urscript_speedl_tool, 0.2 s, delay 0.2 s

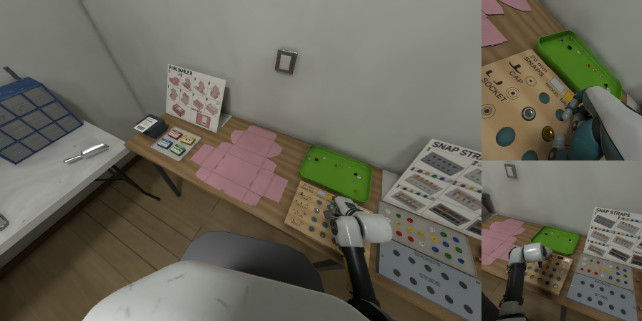R 373 663 222, -1 100 1, 28 0 96, 12, tips 18 28 106, 17 66 108, 7 44 67, -10 42 59, -22 41 54. Base. Camera 1498, 0 80 60, 100 0 0

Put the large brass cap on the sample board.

speedl(in_tool([-0.153, 0.166, 0.001, -0.03, 0.01, -0.32]), a=5)
rq_move(223)
set_thumb([0.000, 0.000, 0.000])
set_index([0.000, 0.000, 0.000])
set_middle([0.000, -0.002, 0.006])
set_ring([0.000, 0.005, 0.004])
set_little([0.000, 0.002, 0.001])
set_base([0.000, 0.000, 0.00])
